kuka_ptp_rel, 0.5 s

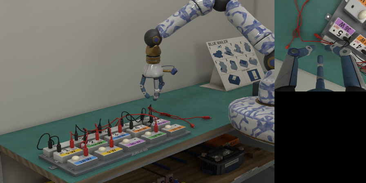R joints -9 41 42 93 -38 59 -26, 471 291 130, 8 -7 -99, -1 100 -7, 30, tips 0 -23 146, 20 11 146, -19 11 146. Torso joints 490. Base. Camera -797 1572 599, 71 -66 -24, -69 -73 -2

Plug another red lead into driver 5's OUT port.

PTP_REL {A1 1.77, A2 6.61, A3 -0.57, A4 -2.64, A5 -4.11, A6 1.58, A7 -8.53}
GRIP(29.9)
